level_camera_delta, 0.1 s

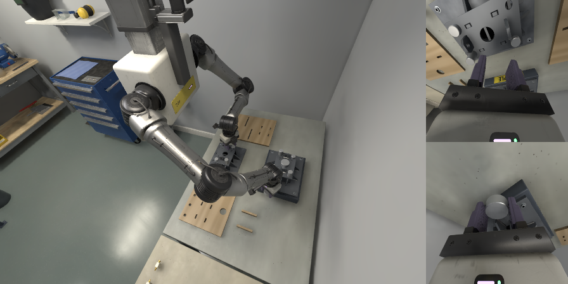R 157 937 434, 1 100 0, -60 1 80, 41. L -15 868 695, -1 100 0, 80 1 60, 40. Base. Camera 1022, -10 76 64, 99 13 0

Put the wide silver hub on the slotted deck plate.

R466488543500500500490 L524499552500500500500
